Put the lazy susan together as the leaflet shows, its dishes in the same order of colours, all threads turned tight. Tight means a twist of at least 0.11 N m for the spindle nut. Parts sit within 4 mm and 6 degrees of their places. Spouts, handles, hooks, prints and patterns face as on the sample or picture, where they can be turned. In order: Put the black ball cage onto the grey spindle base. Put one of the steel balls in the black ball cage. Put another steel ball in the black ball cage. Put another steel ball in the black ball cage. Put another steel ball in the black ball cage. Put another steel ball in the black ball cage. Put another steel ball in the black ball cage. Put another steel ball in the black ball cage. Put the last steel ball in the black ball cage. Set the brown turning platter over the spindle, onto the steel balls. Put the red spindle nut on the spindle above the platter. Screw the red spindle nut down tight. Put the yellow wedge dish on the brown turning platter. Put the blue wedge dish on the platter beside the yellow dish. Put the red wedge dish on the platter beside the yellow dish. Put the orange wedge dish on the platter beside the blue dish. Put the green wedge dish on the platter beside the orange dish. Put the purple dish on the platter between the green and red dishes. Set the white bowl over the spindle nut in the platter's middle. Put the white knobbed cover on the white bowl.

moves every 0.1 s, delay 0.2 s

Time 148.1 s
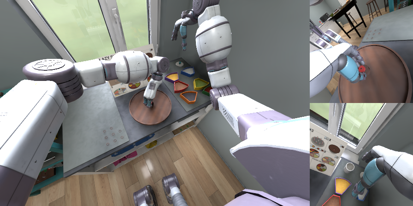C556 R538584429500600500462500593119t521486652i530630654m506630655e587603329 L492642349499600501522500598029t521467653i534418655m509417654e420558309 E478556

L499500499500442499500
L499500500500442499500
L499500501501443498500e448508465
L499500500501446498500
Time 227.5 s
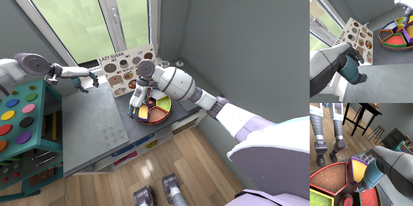C556 R478634328500600501446501416094t521502654i530616655m505616655e587615318 L401615357501600500441501420042t522473653i534411655m509410655e342534236 E478556

Re516472519
Re514471519
R500499500499500501500e513471518
Re512470517
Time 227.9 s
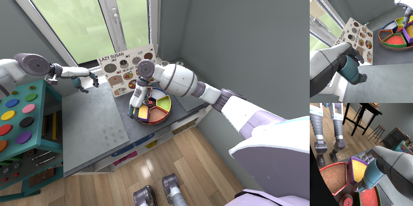C556 R478634328501600501446501416094t521502654i530616655m505616655e591606324 L401615357501600500441501420042t522473653i534411655m509410655e342534236 E478556

Re510470516
Re508472514
hold
Re503492504
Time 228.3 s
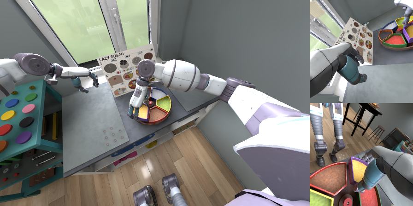C556 R478634328500600501446501416094t521502654i530616655m505616655e596594331 L401615357501600500441501420042t522473653i534411655m509410655e342534236 E478556

hold
hold
hold
R501501501500500501500
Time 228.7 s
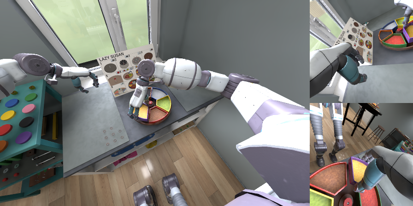C556 R478634328500600500446500416094t521502654i530616655m505616655e597589334 L402615357501600500441501420042t522473653i534411655m509410655e342534236 E478556

R501503502501500501500
R501507501501500501500
R500510500i499486501m501491499
R501513501
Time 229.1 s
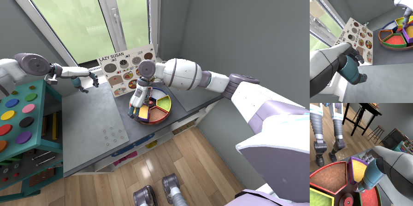C556 R478635328499600501446500416094t521502654i530616655m505616655e598589333 L401615357501600500441501420042t522473653i534411655m509410655e342534236 E478556

R502512503
R502511503
R502510503
R501508501
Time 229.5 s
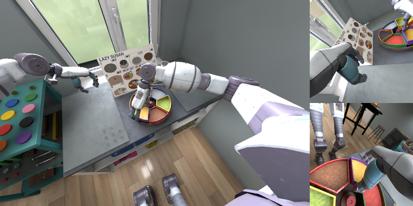C556 R479640329499600501446500416094t521501654i530615655m506615655e599591332 L402615357501600500441501420042t522473653i534411655m509410655e342534236 E478556

R500506500
R499505499
R499504499
R500502499
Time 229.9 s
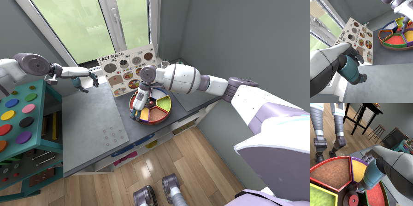C556 R479644330499600501446500416094t521501654i530615655m506615655e599592331 L401615357501600500441501420042t522473653i534411655m509410655e342534236 E478556

hold
R500500500
hold
hold
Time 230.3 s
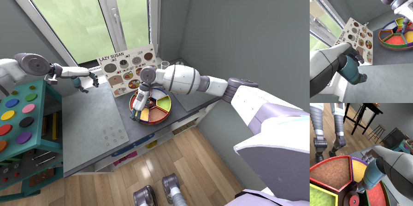C556 R479645329498600501446500416094t521501654i530615655m506615655e599593331 L401615357501600500441501420042t522473653i534411655m509410655e342534236 E478556

Rt500520501i499488501m501492500
Rt500510501i500494501m500496500
Rt500499500i501500500m499500500
R500499500i500501500m500501500
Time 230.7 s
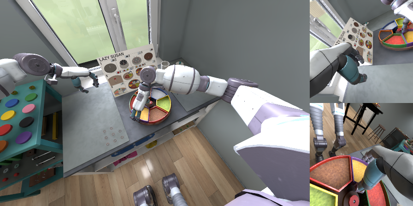C556 R479645329498600501446500416094t521501654i530615655m506615655e599593331 L401615357501600500441501420042t522473653i534411655m509410655e342534236 E478556

hold
R500498500t500499500i500501500m500501500
Ri500501500m500502500
Rt500494500i500505500m500506500
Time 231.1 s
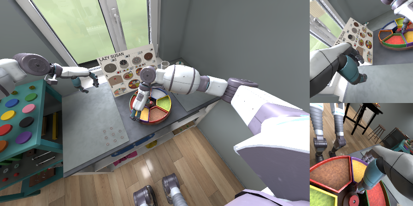C556 R479644329498600501446500416097t522499653i530617655m506617655e599593331 L402615357501600500441501420042t522473653i534411655m509410655e342534236 E478556

Rt500493500i500506500
Rt500492500
Rt500491499i500501500
Rt499490498
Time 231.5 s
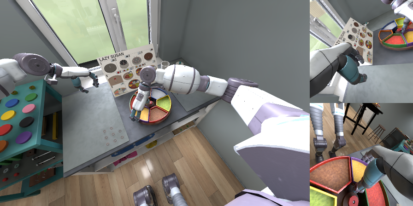C556 R479644329498600501446500416104t522498655i530623655m506622655e599593331 L402615357501600500441501420042t522473653i534411655m509410655e342534236 E478556

Rt499489497
R501494502t499488497
R501488502t499487496
R501484501500501500500t499494498
